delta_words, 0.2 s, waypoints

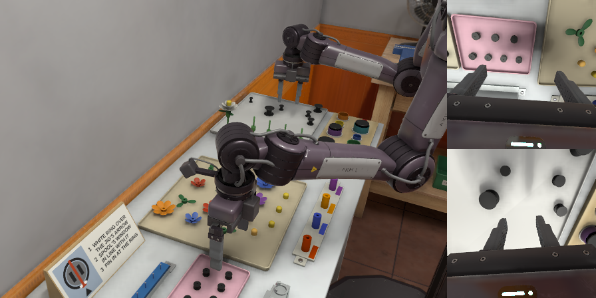R 240 581 1322, 1 100 0, 98 -1 -19, 46. L 39 571 621, 0 100 0, 43 0 90, 110. Base. Camera 662, 2 51 86, 100 -5 0

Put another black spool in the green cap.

R left 50 down 18 away 37 ccw 1 L right 0 B500501500
